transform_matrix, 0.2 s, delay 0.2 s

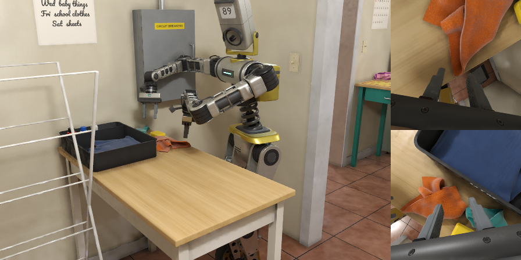R 409 -300 160, 17 29 -94, 86 -50 0, 46. L 254 -179 79, 5 -19 -98, -46 -88 15, 40. Base. Camera 901 1529 631, -36 -89 -28, -92 38 -1
right matrix: 0.475 0.864 0.169 0.409 0.813 -0.504 0.292 -0.300 0.337 -0.001 -0.941 0.160; gripper: 0.046
left matrix: 0.887 -0.459 0.050 0.254 -0.443 -0.876 -0.192 -0.179 0.131 0.148 -0.980 0.079; gripper: 0.040
base: 0.000 0.000 0.000

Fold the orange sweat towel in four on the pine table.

left matrix: 0.713 -0.698 0.068 0.250 -0.667 -0.704 -0.245 -0.181 0.219 0.129 -0.967 0.073
